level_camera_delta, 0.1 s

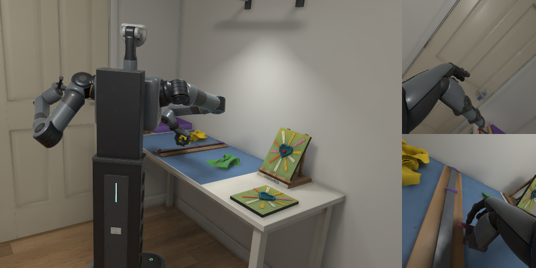R -64 626 1971, 2 100 9, 98 -4 20, 1, tips 17 32 108, 25 55 109, 6 44 64, -13 41 58. L -727 302 1857, 42 12 90, 89 11 -44, 96, tips 17 13 122, 29 -106 123, 6 -107 125, -18 -107 121. Camera 683, 2 27 96, 100 -8 0

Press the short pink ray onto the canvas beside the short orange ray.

R536489463523525500499t501506498i500494496m500501499r500501499 L501500499
